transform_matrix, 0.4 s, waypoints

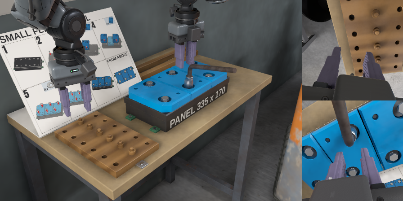R 146 -38 137, 0 0 -100, 27 96 0, 28. L 205 315 112, 0 0 -100, -34 -94 0, 40. Base. Camera -400 700 511, 60 -64 -48, -74 -68 -1
right matrix: -0.963 0.269 0.004 0.146 0.269 0.963 0.002 -0.038 -0.004 0.003 -1.000 0.137; gripper: 0.028
left matrix: 0.939 -0.344 0.001 0.205 -0.344 -0.939 0.001 0.315 0.001 -0.001 -1.000 0.112; gripper: 0.040
base: 0.000 0.000 0.000

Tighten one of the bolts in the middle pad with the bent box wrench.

right matrix: -0.964 0.265 0.000 0.130 0.265 0.964 -0.001 -0.082 0.000 -0.001 -1.000 0.144; gripper: 0.000
